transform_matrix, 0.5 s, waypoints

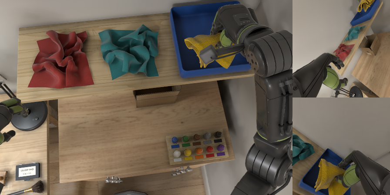R 578 -398 498, 22 -2 -97, 97 -8 23, 12, tips 14 22 125, 24 49 125, 7 50 127, -10 43 56, -22 42 51. L 476 122 446, 22 -3 -98, -80 57 -19, 37, tips 15 -21 124, 23 -72 125, 7 -73 125, -10 -40 66, -22 -39 60. Base. Camera 277 -144 1044, 31 -8 -95, -22 -98 1
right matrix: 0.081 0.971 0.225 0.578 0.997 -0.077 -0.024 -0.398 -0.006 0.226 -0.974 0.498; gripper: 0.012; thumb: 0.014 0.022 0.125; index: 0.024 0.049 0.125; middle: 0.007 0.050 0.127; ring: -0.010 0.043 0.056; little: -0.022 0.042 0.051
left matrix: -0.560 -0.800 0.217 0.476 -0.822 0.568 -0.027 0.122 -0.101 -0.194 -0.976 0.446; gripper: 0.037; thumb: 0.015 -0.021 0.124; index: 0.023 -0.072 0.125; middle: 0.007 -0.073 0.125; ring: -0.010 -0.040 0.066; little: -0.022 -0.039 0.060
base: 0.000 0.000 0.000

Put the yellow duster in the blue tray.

right matrix: 0.084 0.993 0.089 0.597 0.996 -0.083 -0.013 -0.404 -0.005 0.090 -0.996 0.451; gripper: 0.000; thumb: 0.018 0.056 0.113; index: 0.018 0.033 0.118; middle: 0.004 0.032 0.116; little: -0.021 0.041 0.051
left matrix: -0.560 -0.799 0.217 0.476 -0.822 0.569 -0.028 0.122 -0.101 -0.194 -0.976 0.446; index: 0.024 -0.073 0.126; middle: 0.007 -0.072 0.125; little: -0.021 -0.039 0.059
